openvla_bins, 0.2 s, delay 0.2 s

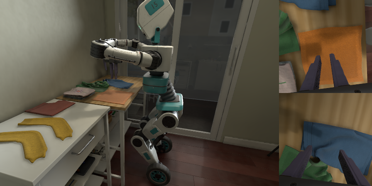R -307 -246 1411, 8 95 31, 97 1 -26, 69. L -202 -123 1093, -3 94 34, 97 11 -21, 23. Base. Camera 1163, 3 -94 -34

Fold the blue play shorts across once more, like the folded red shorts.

122 137 133 127 128 123 137 133 125 151 129 128 127 23 128 128 128
